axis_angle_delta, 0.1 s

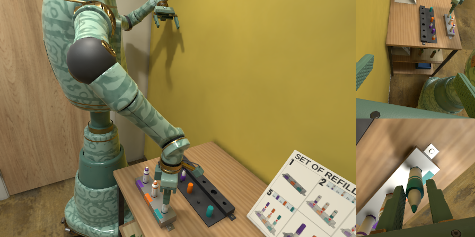R 254 -542 106, 0 -1 -100, -25 -97 1, 30. L 361 243 564, 16 -75 -64, -98 -18 -3, 110. Base. Camera 121 -985 636, 26 85 -46, 97 -23 12

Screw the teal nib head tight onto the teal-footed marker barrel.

right position: -0.1 -0.1 0.1; rotation: 0.00 0.00 1.00 22.0
left position: 0.0 0.0 0.0
